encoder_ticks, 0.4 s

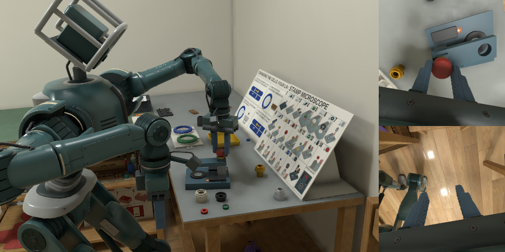R joints 131 76 -122 126 -78 92 29, 342 -321 149, -1 -1 -100, 31 -95 1, 47. L joints 110 37 -108 108 -77 79 137, 431 135 117, 1 0 -100, -94 34 -1, 33. Torso joints 299. Base. Camera 566 -1007 616, -19 92 -33, 98 19 -5
3537,2916,665,3480,1162,3096,2381,47,3295,2469,815,3273,1171,2950,3612,33,299,0,0,2048

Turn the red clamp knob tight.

3539,2917,665,3481,1163,3097,2381,47,3278,2476,838,3275,1162,2965,3221,24,298,0,0,2048
